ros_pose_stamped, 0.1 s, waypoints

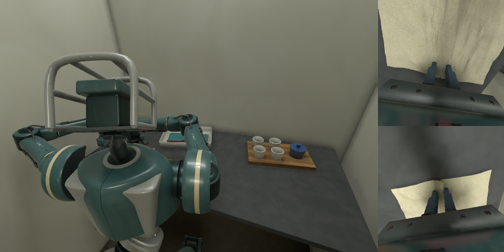R 385 157 13, 0 0 -100, -98 22 0, 15. L 430 341 13, 0 0 -100, -97 23 0, 22. Base. Camera -341 -263 635, 86 15 -49, 14 -99 -6
right_pose: {position: {x: 0.3848, y: 0.1569, z: 0.0132}, orientation: {x: -0.624, y: 0.781, z: 0.002, w: 0.000}}
right_gripper: {position: 0.0148}
left_pose: {position: {x: 0.4302, y: 0.3410, z: 0.0132}, orientation: {x: -0.619, y: 0.786, z: -0.001, w: 0.002}}
left_gripper: {position: 0.0221}
base: {forward: 0.0000, left: 0.0000, turn_left: 0.000}

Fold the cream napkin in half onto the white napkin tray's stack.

right_pose: {position: {x: 0.3847, y: 0.1563, z: 0.0110}, orientation: {x: -0.625, y: 0.781, z: 0.001, w: 0.000}}
right_gripper: {position: 0.0143}
left_pose: {position: {x: 0.4303, y: 0.3415, z: 0.0112}, orientation: {x: -0.619, y: 0.786, z: 0.001, w: 0.001}}
left_gripper: {position: 0.0263}
base: {forward: 0.0000, left: -0.0001, turn_left: 0.000}
